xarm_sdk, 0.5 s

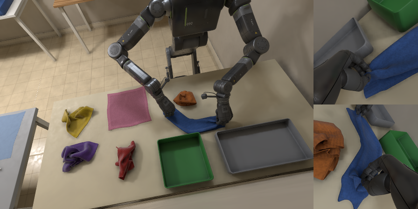R 474 -253 22, 0 -1 -100, 79 61 -1, 0, tips 16 47 121, 21 58 125, 4 56 125, -13 51 122, -28 53 109. L 594 21 24, 0 0 -100, -100 -1 0, 0, tips 17 -46 121, 24 -59 126, 4 -56 125, -13 -51 122, -27 -53 109. Base. Camera 920 -311 910, -50 -1 -87, 15 98 -10
right.set_servo_cartesian([474.1, -252.7, 22.4, -179.4, 0.4, 127.6])
right.set_gripper_position(0)
right.move_thumb(16.0, 47.2, 120.7)
right.move_index(21.4, 57.7, 125.4)
right.move_middle(4.3, 55.5, 124.8)
right.move_ring(-12.6, 51.4, 121.8)
right.move_little(-28.1, 53.4, 109.4)
left.set_servo_cartesian([593.7, 20.7, 23.7, -180.0, 0.2, -89.3])
left.set_gripper_position(0)
left.move_thumb(17.2, -46.1, 121.2)
left.move_index(23.7, -58.6, 125.8)
left.move_middle(4.4, -55.9, 125.1)
left.move_ring(-12.5, -51.2, 121.7)
left.move_little(-27.4, -53.3, 109.1)
base.move(0.0, 0.0, 0.0)

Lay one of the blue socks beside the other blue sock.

right.set_servo_cartesian([468.4, -255.9, 18.5, -179.3, 0.4, 127.6])
right.set_gripper_position(72)
right.move_thumb(15.1, 34.3, 124.7)
right.move_index(21.1, 58.5, 125.5)
right.move_middle(4.0, 58.6, 125.0)
right.move_ring(-12.6, 59.1, 121.8)
right.move_little(-28.0, 59.0, 109.4)
left.set_servo_cartesian([593.3, 21.3, 18.6, -180.0, 0.1, -89.3])
left.set_gripper_position(77)
left.move_thumb(15.3, -34.0, 124.2)
left.move_index(20.8, -58.8, 124.8)
left.move_middle(4.3, -59.9, 125.1)
left.move_ring(-12.5, -60.1, 121.7)
left.move_little(-27.4, -60.0, 109.1)
base.move(0.0, -0.1, 0.0)
